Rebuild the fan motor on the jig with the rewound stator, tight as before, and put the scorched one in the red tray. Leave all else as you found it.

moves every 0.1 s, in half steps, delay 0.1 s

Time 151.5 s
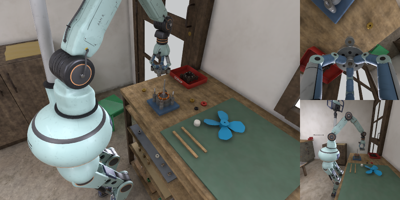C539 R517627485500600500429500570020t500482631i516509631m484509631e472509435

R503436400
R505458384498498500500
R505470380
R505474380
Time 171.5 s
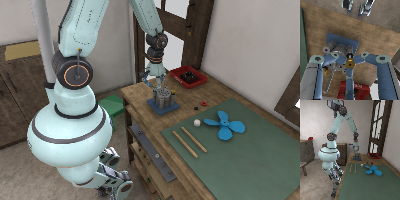C539 R507641445500600500472500596019t500483631i516508631m485508632e470503421

R500508500
R500508502
R500510500
R500510500
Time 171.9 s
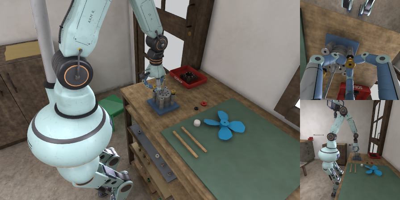C539 R508643445500600500472500596019t500483631i516508631m485508632e472504422

R500510500
R500506500
R500502500
hold
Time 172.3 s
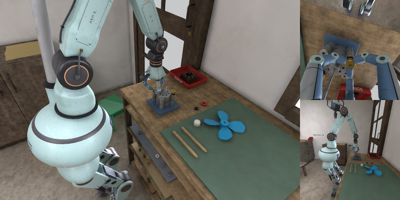C539 R507644445500600500472500596019t500483631i516508631m485508632e473505422

hold
Rt500502499i497498498m504499498
R500498500t500499500i499500500m501500500
Rt500498500i502501500m498501500
R500498500t500496500i503502500m497502500
R502496500t500490501i509505500m490506500
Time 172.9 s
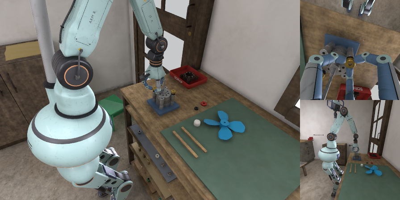C539 R507644445500600500472500596023t500480631i518509631m483509632e472505422

R506494498t500486506i519512513m479513512
R508492498t500479514i522513515m478514514
R508492498t500481513m484510511
R508494498i508505504
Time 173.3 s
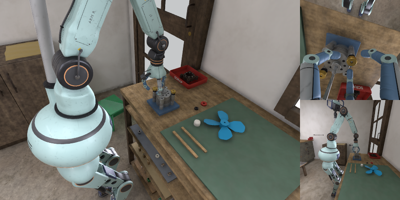C539 R509642444500600500472500596072t500458644i539522645m461523645e472504421

R508494498
R508494498
R508494498t500498500
R510494498
